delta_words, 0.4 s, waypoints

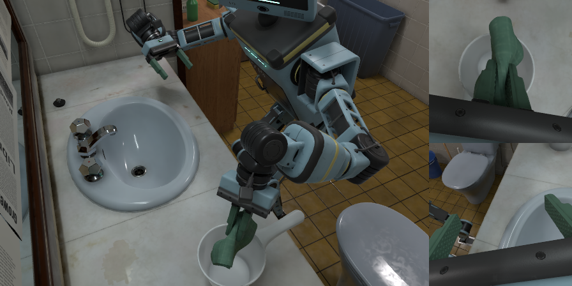R -118 578 951, 62 51 -59, -62 -13 -77, 110. L 52 612 364, -22 89 -39, -86 1 52, 14. Camera 1631, 1 69 72, 100 -1 0

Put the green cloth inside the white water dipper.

R right 0 L left 6 down 90 near 3 tipaway 7 tipright 4 close 3
